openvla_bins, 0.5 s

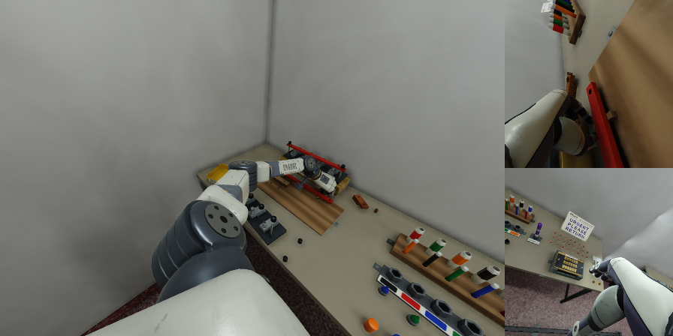R 461 396 -245, 0 81 59, 92 -23 32, 96, tips 15 -12 123, 21 106 124, 4 106 125, -13 107 122, -28 104 102. L 366 122 849, 31 46 83, -79 -36 49, 8, tips 15 -31 125, 16 -63 125, 6 -44 74, -10 -40 66, -21 -39 60. Base. Head 67 36. Camera 609, 0 -81 -59

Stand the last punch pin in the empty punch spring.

128 128 128 128 128 128 255 128 128 128 128 128 128 128 128 128 128 128 128 128 128 128 128 130 129 128 128 128 1 127 123 128 128 131 128 128 128 128 128 128 128 128 128 128 128 128 128 128 128
